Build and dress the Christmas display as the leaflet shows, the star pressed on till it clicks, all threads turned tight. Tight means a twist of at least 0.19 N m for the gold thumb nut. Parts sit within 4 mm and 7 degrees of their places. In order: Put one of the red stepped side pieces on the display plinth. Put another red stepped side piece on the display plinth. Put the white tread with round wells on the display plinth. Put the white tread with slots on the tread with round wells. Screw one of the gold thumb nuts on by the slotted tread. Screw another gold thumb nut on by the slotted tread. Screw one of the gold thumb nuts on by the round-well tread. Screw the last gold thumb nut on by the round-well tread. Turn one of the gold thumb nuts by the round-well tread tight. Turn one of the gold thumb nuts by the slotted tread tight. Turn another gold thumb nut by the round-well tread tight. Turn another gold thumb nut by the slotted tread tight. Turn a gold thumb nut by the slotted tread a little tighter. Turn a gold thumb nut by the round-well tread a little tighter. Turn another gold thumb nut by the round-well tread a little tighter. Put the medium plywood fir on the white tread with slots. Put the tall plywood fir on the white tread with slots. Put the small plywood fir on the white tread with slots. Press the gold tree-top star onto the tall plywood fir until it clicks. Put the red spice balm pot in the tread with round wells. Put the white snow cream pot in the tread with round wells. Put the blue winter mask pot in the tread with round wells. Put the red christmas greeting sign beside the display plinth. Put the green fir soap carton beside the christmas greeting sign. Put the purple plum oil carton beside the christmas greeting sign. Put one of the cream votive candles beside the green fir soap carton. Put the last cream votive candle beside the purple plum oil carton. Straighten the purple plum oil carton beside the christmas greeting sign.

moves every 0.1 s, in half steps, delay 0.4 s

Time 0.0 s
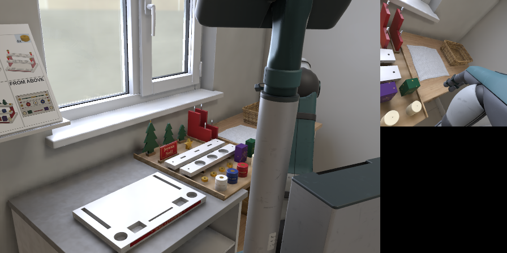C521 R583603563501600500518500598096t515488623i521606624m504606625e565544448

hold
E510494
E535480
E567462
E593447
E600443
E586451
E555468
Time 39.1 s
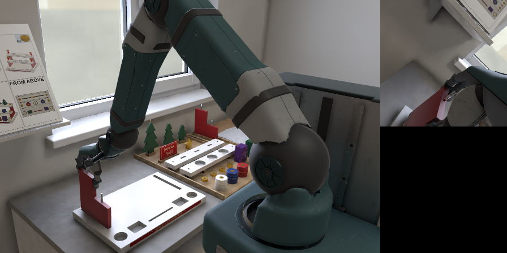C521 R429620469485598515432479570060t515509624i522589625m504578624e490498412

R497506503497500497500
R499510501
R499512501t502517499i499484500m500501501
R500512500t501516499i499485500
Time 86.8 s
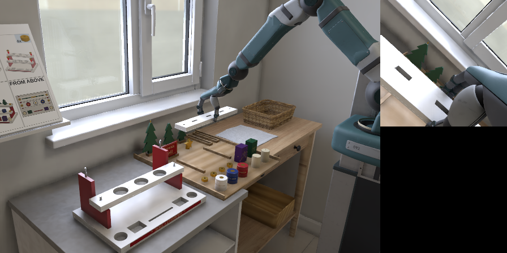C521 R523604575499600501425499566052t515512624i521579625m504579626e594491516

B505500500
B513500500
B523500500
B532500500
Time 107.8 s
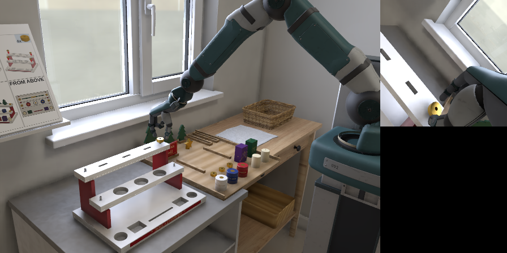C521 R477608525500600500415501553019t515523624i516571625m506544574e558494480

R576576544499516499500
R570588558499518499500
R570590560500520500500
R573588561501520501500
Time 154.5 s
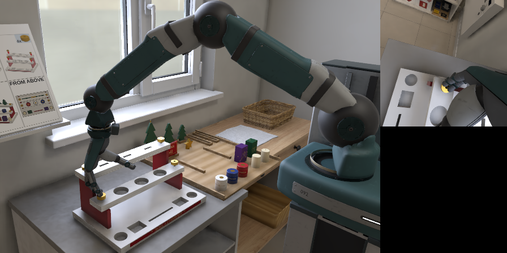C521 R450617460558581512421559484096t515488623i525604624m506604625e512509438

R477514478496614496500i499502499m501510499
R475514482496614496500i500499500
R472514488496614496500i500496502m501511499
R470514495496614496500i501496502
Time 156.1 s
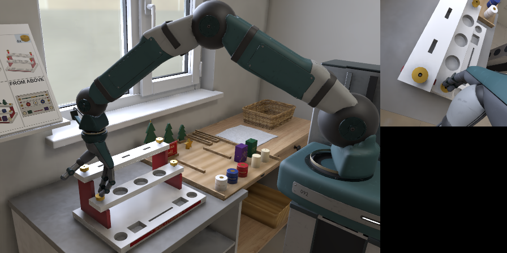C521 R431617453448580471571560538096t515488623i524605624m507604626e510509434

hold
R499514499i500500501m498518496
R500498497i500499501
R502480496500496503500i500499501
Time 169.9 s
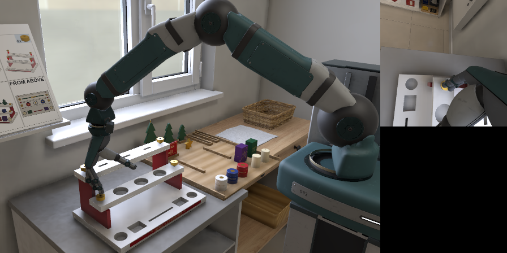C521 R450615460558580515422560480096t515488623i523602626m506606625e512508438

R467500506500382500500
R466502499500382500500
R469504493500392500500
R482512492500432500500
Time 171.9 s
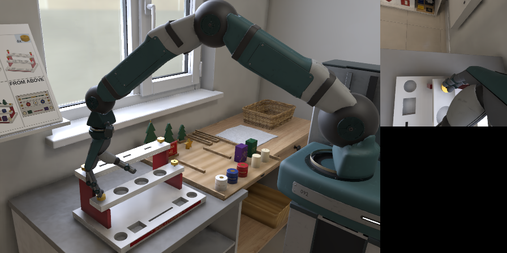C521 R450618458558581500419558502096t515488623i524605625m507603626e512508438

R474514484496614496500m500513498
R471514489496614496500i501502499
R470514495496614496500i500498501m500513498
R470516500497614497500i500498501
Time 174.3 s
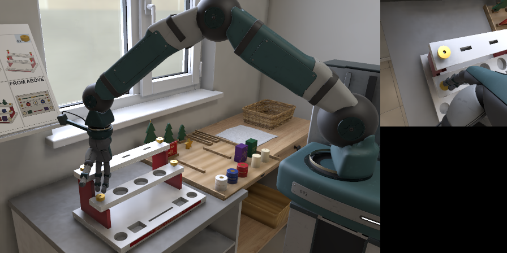C521 R439615447494580440507560580096t515488623i524606624m506608625e513505435

R519502529500388500500
R512502530500388500500
R505502531500388500500
R498502532500386500500
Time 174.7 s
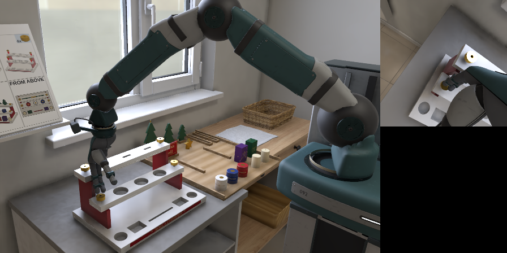C521 R448615451545580461439560552096t515488623i524606624m506607625e514505437

R492502532500386500500
R485500528500386500500
R478500523500384500500
R472502520500384500500
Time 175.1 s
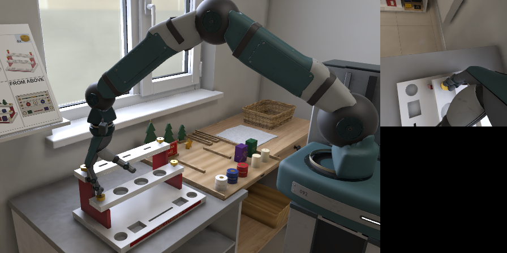C521 R451615458560580502420560498096t515488623i524606624m506607625e513507438

R470502515500384500500
R467502506500382500500
R468502498500382500500
R469502493500390500500
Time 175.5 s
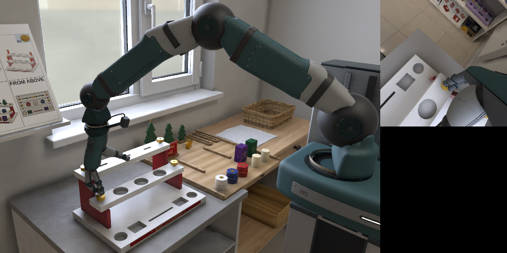C521 R446616467532580551457560432096t515488623i524606624m506607625e510511438

R480512494500432500500
R496522498500486500500
R513518505500546500500
R525514509500594500500
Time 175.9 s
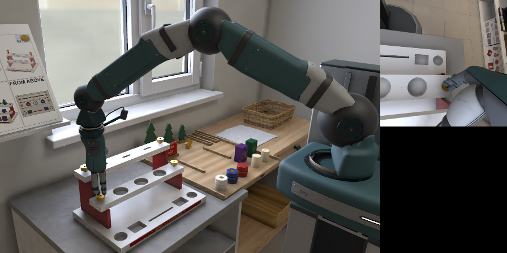C521 R438616468487580559517560422096t515488623i524606624m506607625e509512437

R531514507501616501500
R534514501500620503500m500504500
R533514494501620501500
R530514488500620500500i499503499m500505501
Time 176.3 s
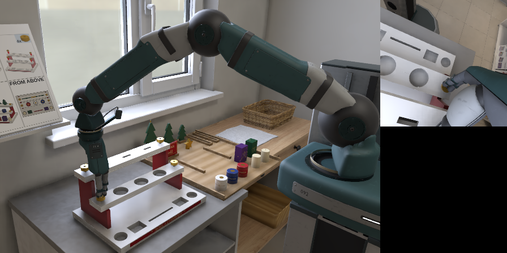C521 R436617467478580556529560426096t515488623i524605625m506604625e509513437

R526514481500618500500
R522514477500618500500i499504498m500506500
R515514472499618499500i499505498m500508499
R510514469497618497500
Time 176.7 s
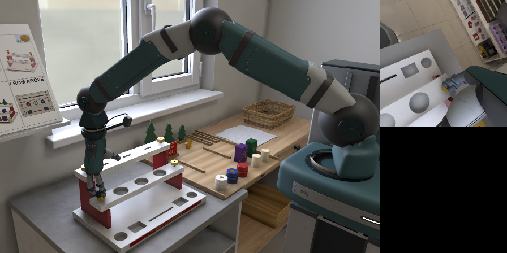C521 R445618467528580553462560430096t515488623i524604625m506604625e510512438

R505514468497616497500i500505498m500509499
R498512469496616496500i500505498m500509499
R491512470496616496500i500505498m499510499
R484514477496616496500i501502499
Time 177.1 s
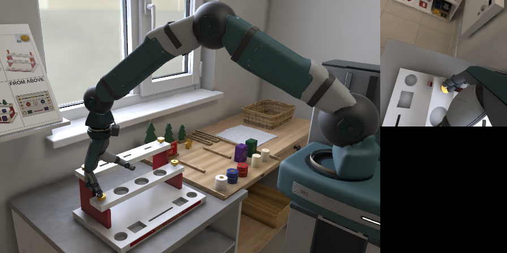C521 R450618459558581506419558493096t515488623i523604625m507603626e512508438

R479514481495616494500i501500500m498509499
R476516484496614493500
R475516488496614493500
R475516494495614494500
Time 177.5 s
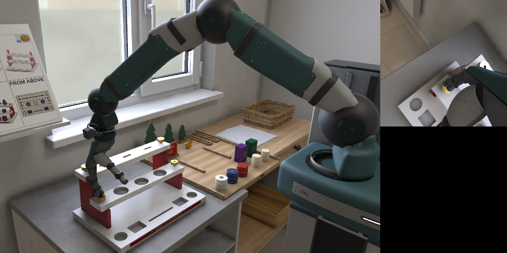C521 R447618450541582460440557555096t515488623i523606624m507605625e513506437

R475518499496614496500m497508500
R474518505496616496500
R477518511497616497500m496509500
R481518515497608497500
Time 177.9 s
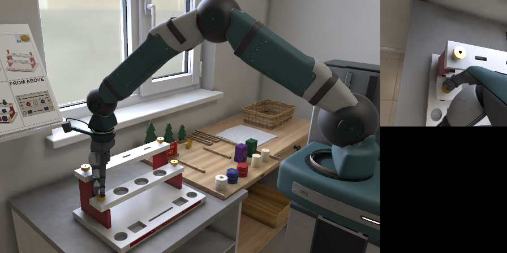C521 R439617448496580440501560580096t515488623i524604625m508606625e513506435

R490518507499570499500
Rm495509499
Rm495508499
Rm494508499
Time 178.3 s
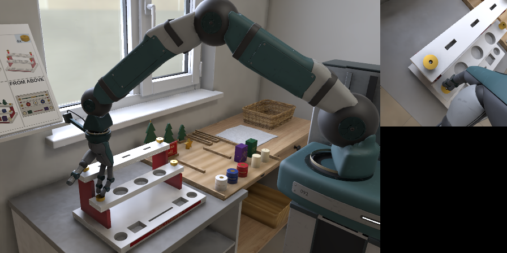C521 R432617451457579457555561558096t515488623i524604625m508606625e511508435

hold
hold
Rm494508499
hold
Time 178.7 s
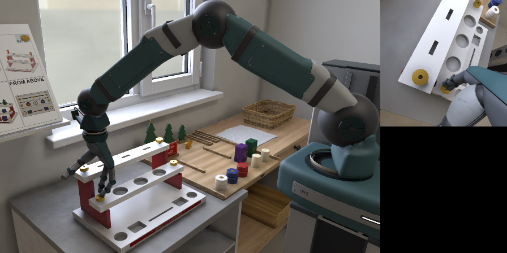C521 R431617454448580470570560539096t515488623i524604625m508607625e511509435

hold
R499506493
R499492493
R499468496m495506500
R501450499
R503462500m503494501
R500488500500502500500m505493500
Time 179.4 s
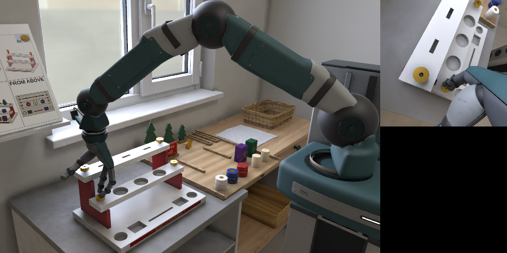C521 R430617453448580470570560539096t515488623i524604625m505609625e511509435

Rm505494500
hold
hold
hold
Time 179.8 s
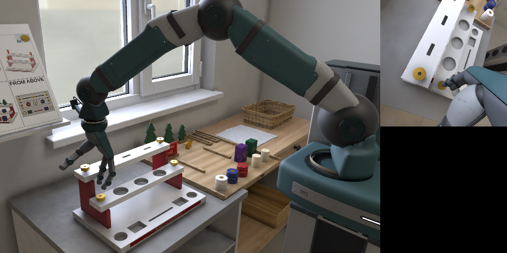C521 R431609453447580471570561538096t515488623i524604625m503611625e513504433

R500454503500488500500
R501412507500472500500
R501422513500442500500
R499458517500414500500
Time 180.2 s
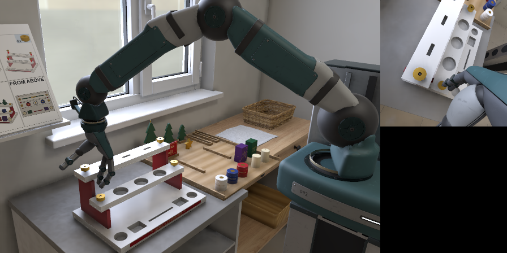C521 R431609453447580472570560538096t515488623i524604625m506607625e513504434

R494480520500402500500
R495488518500400500500
R498492516500400500500
R497494514500400500500
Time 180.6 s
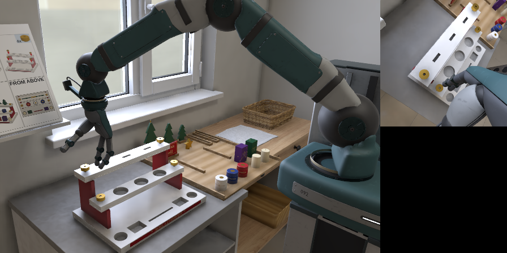C521 R431595454463580452548560563096t515488623i524604625m506607625e517500435

R495496513500400500500
R495496510500400500500
R498498507500400500500
R500500506501400501500
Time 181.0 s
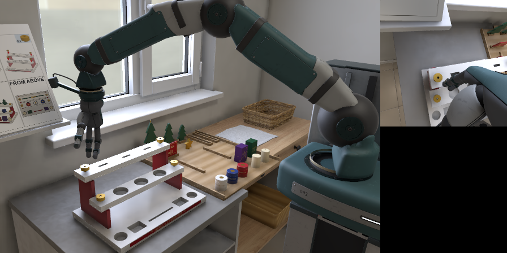C521 R432592458506580440492560579096t515488623i524604625m506607625e514505439

R498500504501400501500
R500500503500400500500
R503500503501400499500
R504500504500400500500
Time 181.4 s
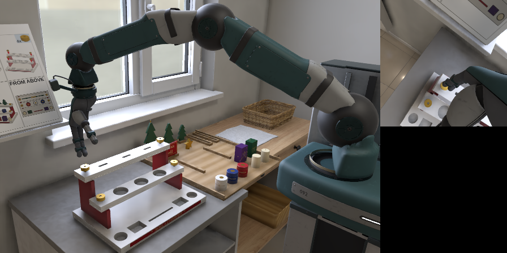C521 R433592460545580461439560552096t515488623i524604625m506607625e511511440

R504500504500400500500
R507500504500400500500
R507500507500400500500
R508500509500398500500
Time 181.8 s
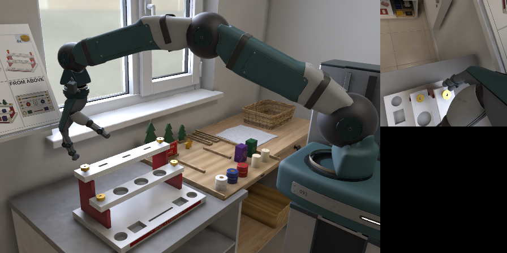C521 R434592463560580504420560496096t515488623i524604625m506607625e508515439

R508500512501400499500
R505498514501400499500
R504500519500400500500
R496500528500404500500
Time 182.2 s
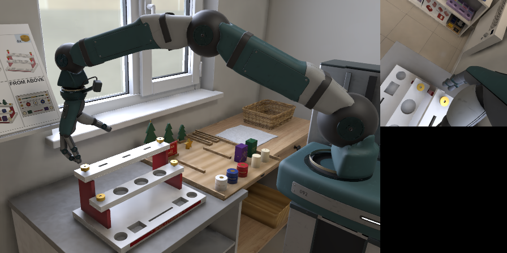C521 R434592466544580540440560447096t515488623i524604625m506607625e509513437

R473502547500428500500
R451508559500454500500
R459528544500478500500
R478542521500494500500
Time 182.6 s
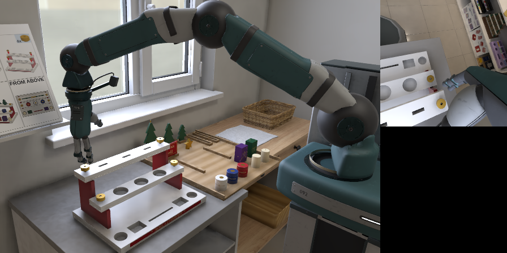C521 R433592471499580560500560420096t515488623i524604625m506607625e512508437

R494528505
hold
hold
hold
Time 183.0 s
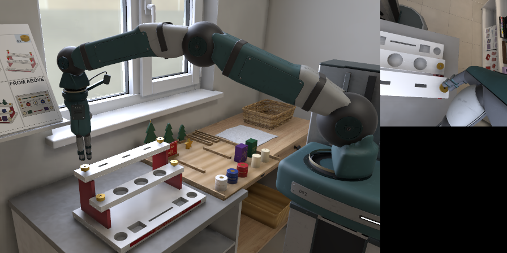C521 R425597480487580559517560422096t515488623i524604625m507607625e506522442

R500500500
hold
hold
hold
hold
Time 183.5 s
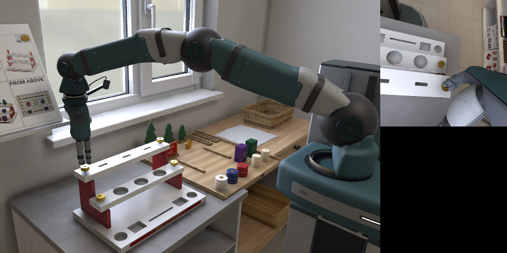C521 R425598480487580559517560422096t515488623i524604625m507607625e506523442

R500514500
R500528500500508500500
R513522502500548500500
R524516502499590499500
R530516500499610499500m500504500
R530516494500614500500i500504498
R529516487500614500500m499505500
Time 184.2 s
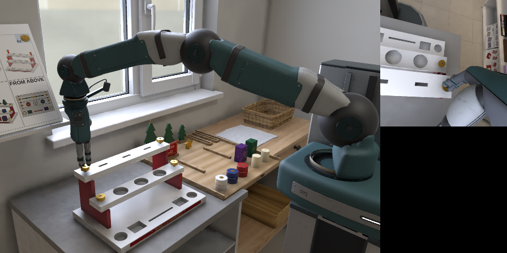C521 R425600480491580560511560421096t515488623i524603625m507604625e505524442

R523516481500614500500i500505498m499506500
R519514477499614499500
R515514475499614499500i499507498m499507501
R508514473497614497500i499507497m499508500
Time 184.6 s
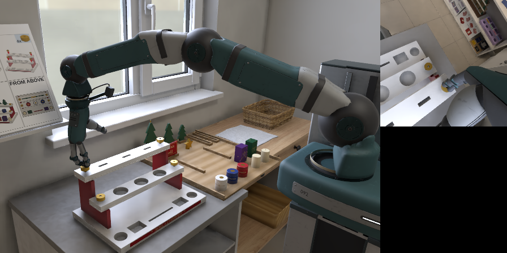C521 R432600478531580551458560432096t515488623i524603625m507603625e506523443

R502514470497612497500i499507497
R495516472497612497500i499506498m498509500
R490514474496612496500
R484516477496612496500m498510499
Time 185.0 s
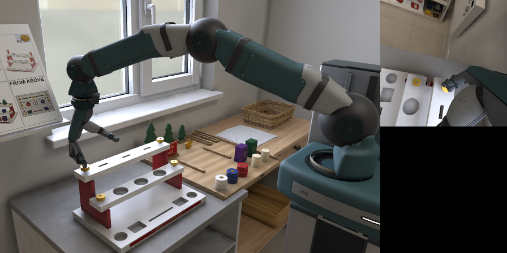C521 R437601470558581505419558495096t515488623i524604625m507603625e509516443

R481516480496610496500m498510499
R476516484496610496500i500502499m498512498
R473516489495610494500i500501500
R472516493496610496500i501497501m498512498
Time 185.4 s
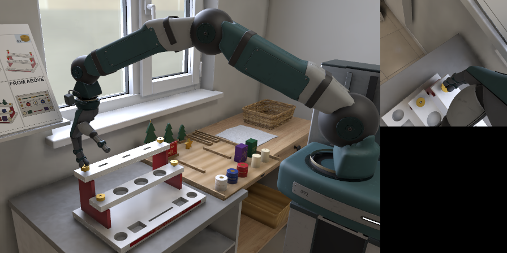C521 R434601462541582459441558556096t515488623i523609623m507603626e511512441

R472516499496610496500i501496502m498513498
R473518506496610496500
R476518512497610497500
R478518515499610499500m499513498
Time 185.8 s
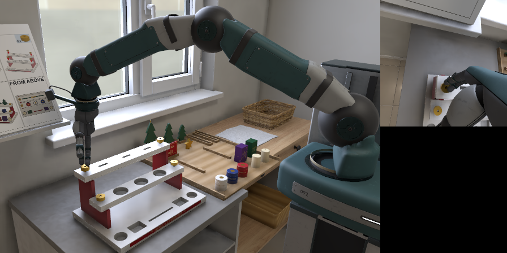C521 R427600460503580441492559580096t515488623i523610622m506604626e511512440

R481518518499604499500m499514498
R488518511500566500500
R494518503500524500500m499515497
hold
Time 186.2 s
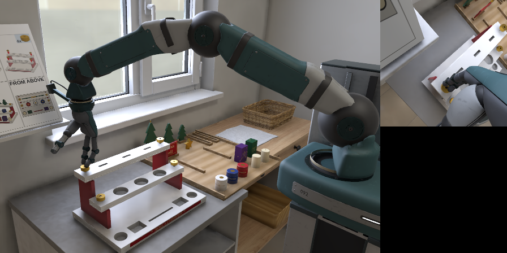C521 R419600463455580460559561554096t515488623i524606624m506604626e508515439

hold
Ri499500500m498516497
hold
hold
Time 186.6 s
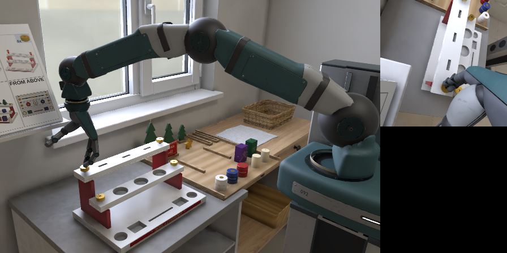C521 R417600466444580480576560527096t515488623i524606624m506605625e507518439

Rm498517497
hold
R499514496
R499500496m498517496
R499482496500496503500m498517496
R505482487500460503500
R513490479500416503500m500500499
R519498477501396501500m501488503
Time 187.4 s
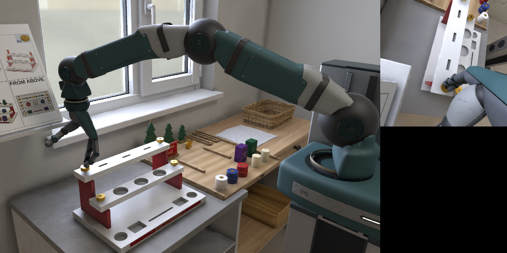C521 R417600466444580479576560527096t515488623i523606624m507605626e507518439

R523500481500392500500m501486503
R527502485500392500500m501490502
R530502491500392500500
R531502498500392500500
